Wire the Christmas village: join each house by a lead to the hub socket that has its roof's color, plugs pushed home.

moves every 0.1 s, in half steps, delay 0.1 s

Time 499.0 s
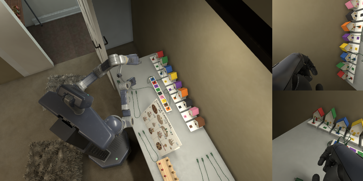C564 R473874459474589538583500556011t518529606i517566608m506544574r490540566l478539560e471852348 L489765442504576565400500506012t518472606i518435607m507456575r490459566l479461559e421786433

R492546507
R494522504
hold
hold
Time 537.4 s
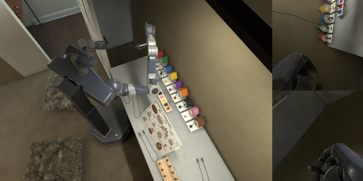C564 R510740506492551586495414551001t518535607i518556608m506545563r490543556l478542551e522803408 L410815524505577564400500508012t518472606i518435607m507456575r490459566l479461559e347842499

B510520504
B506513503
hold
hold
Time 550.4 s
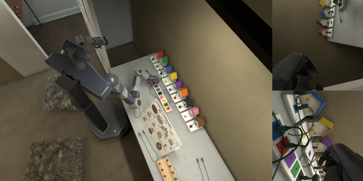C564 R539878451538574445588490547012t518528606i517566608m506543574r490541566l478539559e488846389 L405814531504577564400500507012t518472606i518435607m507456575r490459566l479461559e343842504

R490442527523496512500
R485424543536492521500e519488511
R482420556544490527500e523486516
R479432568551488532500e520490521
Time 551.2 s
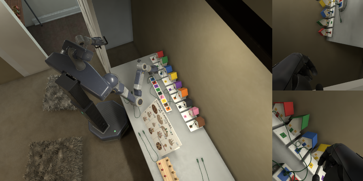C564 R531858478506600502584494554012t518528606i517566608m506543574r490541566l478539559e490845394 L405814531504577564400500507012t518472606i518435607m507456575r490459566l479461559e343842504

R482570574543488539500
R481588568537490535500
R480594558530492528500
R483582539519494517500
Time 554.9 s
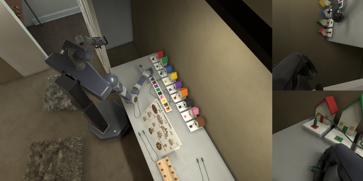C564 R518903509470588536577500564000t518534606i519556607m507543568r490541560l479540554e480851402 L405814531504577564400500507012t518472606i518435607m507456575r490459566l479461559e343842504

R498472498498494500500
R494436498496488502500i501494498m500500497r500501497l500501498
R488408495490472505500t501503499i501496499l500501498
R479396490484456505500t501504498i501495498m500501498r500501498
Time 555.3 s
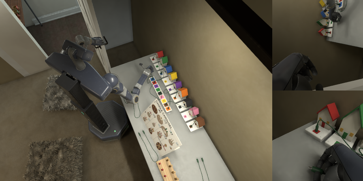C564 R516891508465589529570503572001t517534606i519556608m507543564r490542558l478541552e485849402 L405814531504577564400500507012t518472606i518435607m507456575r490459566l479461559e343842504

R469400486482442503500t501505498i501494497e580444518
R459414483484434503500t501506497i501493496m500501499r500501499e576438524
R450434480486430501500
R446452476488428501500t501507497
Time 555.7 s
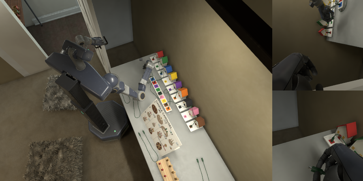C564 R508873504458591500530514594001t518534606i519556608m507545563r490543556l478542551e499838406 L406814531504577564400500507012t518472606i518435607m507456575r490459566l479461559e343842504

R440470471492426501500
R437484469496426500500
R435498465500426502500
R433508463502426504500e508486521
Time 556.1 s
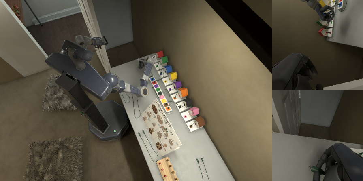C564 R495869496465590475476517595001t518534606i519556608m507545563r490543556l478542551e503833411 L405814531504577564400500507012t518472606i518435607m507456575r490459566l479461559e343842504

R431520461502428506500t500506497
R431528459504428506500t500507497
R431540457505430510500t500506498
R431552457503432512500t501504499i501496498
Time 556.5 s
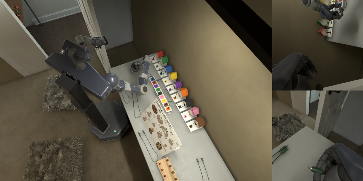C564 R480874487479590462429512569001t517534606i519556608m507545563r490543556l478542551e501834415 L405814531504577564400500507012t518472606i518435607m507456575r490459566l479461559e343842504

R431562457501434512500t501503499m500500501
R431570457501436514500i501497498m500500502r500500501l501499501e480508532
R435576459499442514500
R445580464497450512500t500504498i500496498r500500502
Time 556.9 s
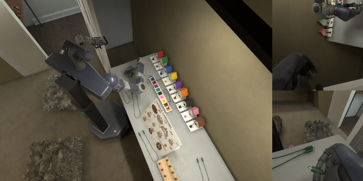C564 R465889478490589455404504529002t518534607i519556608m507545565r490542557l478541552e496837421 L405814531504577564400500507012t518472606i518435607m507456575r490459566l479461559e343842504

R464570477499468508500i500496498
R485554489500486504500l500500501
R496530494
Rm500500501
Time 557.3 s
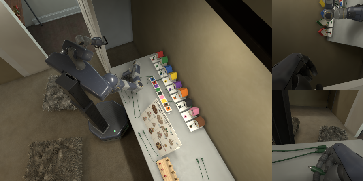C564 R460901475494588453401500513002t518534607i518556608m507545565r490543558l478541553e491839426 L405814531504577564400500507012t518472606i518435607m507456575r490459566l479461559e343842504

Rr500499500
R500502500
hold
hold
R500506498500498500500
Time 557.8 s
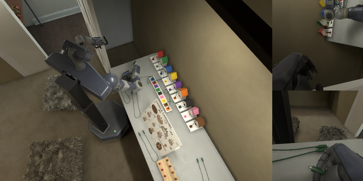C564 R460901475493588453401500514002t518534606i518556608m507545566r490542559l478541553e491839426 L405814531504577564400500507012t518472606i518435607m507456575r490459566l479461559e343842504

R500512498
R500512498
R498510498
hold
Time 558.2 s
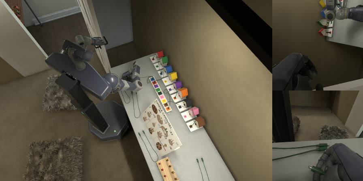C564 R460903475494588453401500513002t518534606i518556608m507545566r490542559l478541553e491839427 L405814531504577564400500507012t518472606i518435607m507456575r490459566l479461559e343842504

R500504500
hold
hold
Rt500503498i501497499
Rt500501500i500499500
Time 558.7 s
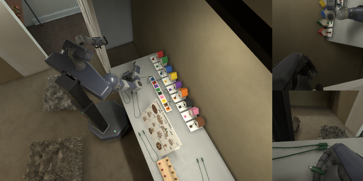C564 R460903475494588453401500513002t518534606i518556608m507545566r490542559l478541553e491839427 L405814531504577564400500507012t518472606i518435607m507456575r490459566l479461559e343842504

Rt500499500i500501500
Rt500498500i500502500
Rt500496500i500503499
Rt500495500i500504500
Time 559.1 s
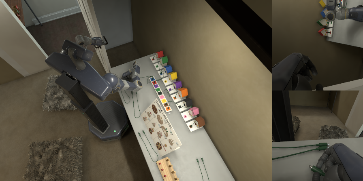C564 R460903475494588453401500513004t518532607i518558609m507545566r490542559l478541553e491839427 L405814531504577564400500507012t518472606i518435607m507456575r490459566l479461559e343842504

Rt499494500i499508499m500499504r500499503l500500502
Ri499506500m500499505r500498503l500500503
Rt499499500m500500506r500498504l501498505
Rt500502500m500500505r500499503l501498503
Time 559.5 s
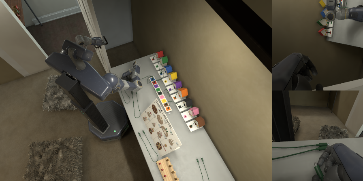C564 R460903475494588453401500513014t517526607i518566608m507544570r490540561l478541555e491839427 L405814531504577564400500507012t518472606i518435607m507456575r490459566l479461559e343842504

Rl501499503
Rr500500502l500500502
R500498498
R500484502r500500502
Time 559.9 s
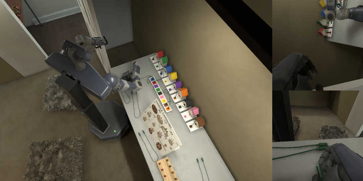C564 R460903475494588453401500513012t517528607i517566608m507544574r490539564l479539559e491839427 L405814531504577564400500507012t518472606i518435607m507456575r490459566l479461559e343842504

R501466508r500501501
R502450520r500501501
R504440530e518472523
R503444534e514470531
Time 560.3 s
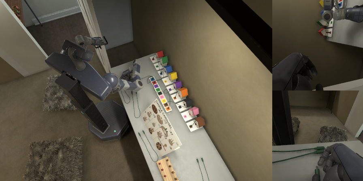C564 R461894478494588453401500513012t517528607i517566608m507544574r490540566l479539559e493836429 L405814531504577564400500507012t518472606i518435607m507456575r490459566l479461559e343842504

R502454532e508472531
R502462528
R504466520
R501480510
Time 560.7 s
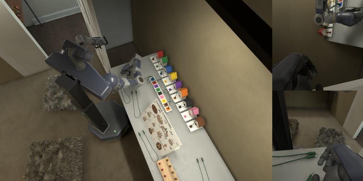C564 R462884485494588453401500513012t517528607i517566608m507544574r490540566l479539559e494831435 L405814531504577564400500507012t518472606i518435607m507456575r490459566l479461559e343842504

R500494502
hold
hold
hold
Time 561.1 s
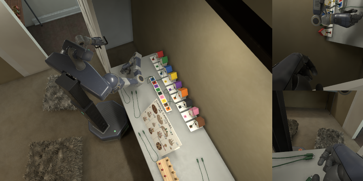C564 R462882486494588453401500513012t517528607i517566608m507544574r490540566l479539559e494830435 L405814531504577564400500507012t518472606i518435607m507456575r490459566l479461559e343842504

hold
R516484495514504497500 L516512497512500501500
R536466493530510496500 L534522497524502502500
R553448490546514494500 L553526490532504502500
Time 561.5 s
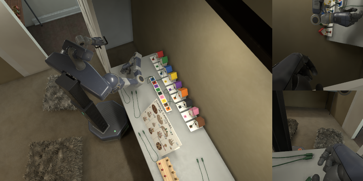C564 R464880486494591459401501515012t517528607i517566608m507544574r490540566l479539559e498831429 L408816531504573568400499507012t518472606i518435607m507456575r490459566l479461559e344845500

R563438489556514492500 L567530485536504501500
R567432489559516487500e523510402 L576530476536508499500
R565432489557516486500e511510405 L584528468530512500500
R566432491557516484500e495516414 L589522457520516498500
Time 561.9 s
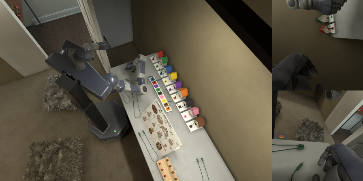C564 R478866486500600500404500527012t517528607i517566608m507544574r490540566l479539559e502835406 L423821528508554584401497511012t518472606i518435607m507456575r490459566l479461559e349853487

R566434493559516481500e482522421 L590514447508520499500
R566436493559516479500e472524428 L583504437492522501500
R564438491556516478500 L577496432480522504500
R562440493552516478500 L571488428472524506500
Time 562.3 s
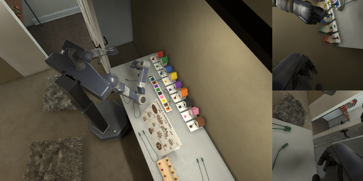C564 R494851485518589542408500539012t517528607i517566608m507544574r490540566l479539559e495841390 L443823516520553583403496526012t518472606i518435607m507456575r490459566l479461559e361848498

R558444494548514478500 L565482427466524507500
R544458495539512481500 L557480429463522509500
R528472498527508486500 L549480434463522511500
R514486499514504493500 L534482449469516508500
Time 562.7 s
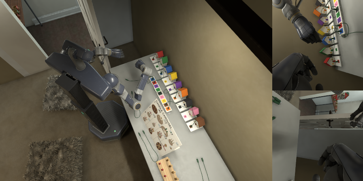C564 R506839485535567565412500548012t517528607i517566608m507544574r490540566l479539559e486847385 L457819499527573563409498542012t518472606i518435607m507456575r490459566l479461559e381837508

L519488466478510506500
L509496483488506503500
hold
hold
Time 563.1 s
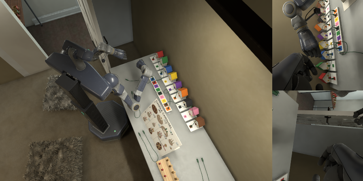C564 R508837485537564567413500549012t517528607i517566608m507544574r490540566l479539559e485847385 L462817492528582550413500549012t518472606i518435607m507456575r490459566l479461559e386834508

hold
hold
hold
R496502500 L496502500
L496502502
